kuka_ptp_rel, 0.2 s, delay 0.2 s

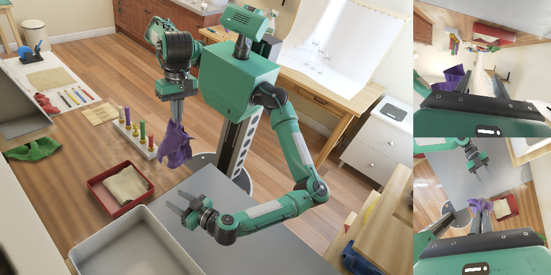R joints 122 -13 -91 46 121 -98 -15, 586 195 1249, 3 14 -99, 98 -21 0, 4. L joints 51 59 -51 85 146 -63 99, 642 281 973, 15 -97 -21, 99 16 0, 50. Torso joints 580. Base. Camera 988 639 1727, -58 -46 -67, -71 69 14

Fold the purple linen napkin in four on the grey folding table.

R: PTP_REL {A1 0.03, A2 0.01, A3 0.01, A4 0.06, A5 0.01, A6 0.01, A7 0.05}
R: GRIP(6.6)
L: PTP_REL {A1 2.53, A2 -3.89, A3 -0.85, A4 -3.57, A5 -0.55, A6 -6.54, A7 -0.58}
